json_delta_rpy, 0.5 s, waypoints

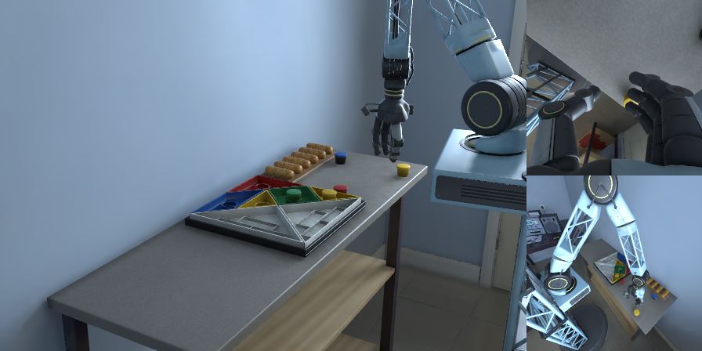R 381 -360 103, 0 1 -100, 49 -87 -1, 47, tips 0 -36 176, 30 33 178, 0 34 178, -30 33 178. Camera -6 1749 805, 34 -87 -35, -93 -36 0

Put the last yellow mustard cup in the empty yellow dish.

{"arm": {"position": {"x": -32.0, "y": -74.7, "z": -14.6}, "rotation": {"roll": -0.2, "pitch": 0.0, "yaw": 1.8}, "grip": 0.30, "thumb": {"thumb_x": 0.0, "thumb_y": 0.4, "thumb_z": -0.1}, "index": {"index_x": 0.0, "index_y": 0.4, "index_z": 0.1}, "middle": {"middle_x": 0.0, "middle_y": -0.1, "middle_z": 0.1}, "ring": {"ring_x": 0.0, "ring_y": -0.4, "ring_z": 0.2}}}
